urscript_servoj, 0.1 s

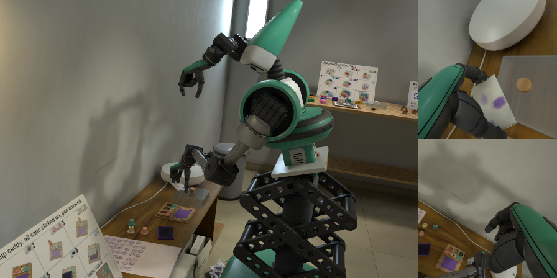R joints 142 18 -83 114 -92 97 -85, 427 57 553, 0 0 -100, 100 0 0, 24, tips 15 19 125, 15 74 126, 7 43 74, -10 40 66, -22 39 60. L joints 47 -5 -59 71 9 -57 15, 507 -162 81, 1 8 -100, -72 69 5, 91, tips 15 8 124, 24 -99 125, 6 -98 125, -10 -41 59, -21 -41 53. Torso joints 99. Base. Camera -69 1556 831, 25 -93 -27, -95 -29 10
servoj([2.4740, 0.3203, -1.4550, 1.9911, -1.6067, 1.6850, -1.4766]) # right
rq_move(190) # right
set_thumb([0.015, 0.019, 0.125]) # right
set_index([0.015, 0.074, 0.126]) # right
set_middle([0.007, 0.043, 0.074]) # right
set_ring([-0.010, 0.040, 0.066]) # right
set_little([-0.022, 0.039, 0.060]) # right
servoj([0.8193, -0.0800, -1.0351, 1.2328, 0.1579, -0.9950, 0.2653]) # left
rq_move(14) # left
set_thumb([0.015, 0.008, 0.124]) # left
set_index([0.024, -0.099, 0.125]) # left
set_middle([0.006, -0.098, 0.125]) # left
set_ring([-0.010, -0.041, 0.059]) # left
set_little([-0.021, -0.041, 0.053]) # left
set_torso([0.099])
set_base([0.000, 0.000, 0.0000])

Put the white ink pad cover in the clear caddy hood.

servoj([2.4735, 0.3211, -1.4548, 1.9923, -1.6066, 1.6845, -1.4759]) # right
rq_move(191) # right
set_thumb([0.015, 0.019, 0.124]) # right
set_index([0.016, 0.073, 0.125]) # right
set_little([-0.021, 0.039, 0.060]) # right
servoj([0.8353, -0.0813, -1.0677, 1.1911, 0.1608, -0.9551, 0.3071]) # left
rq_move(53) # left
set_thumb([0.015, 0.001, 0.125]) # left
set_index([0.024, -0.094, 0.126]) # left
set_middle([0.006, -0.095, 0.126]) # left
set_little([-0.021, -0.040, 0.054]) # left
